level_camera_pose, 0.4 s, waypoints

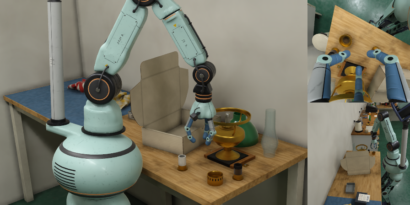R 146 650 1527, -5 100 0, -56 -2 83, 47, tips 0 -32 147, 27 16 147, -27 16 147. Base. Camera 1592, -2 31 95, 100 5 0
R536662632495600500444498583047t500500500i500500500m500500500 B500500500

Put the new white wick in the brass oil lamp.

R519672652490599499448495585051t500499500i502501500m498501500
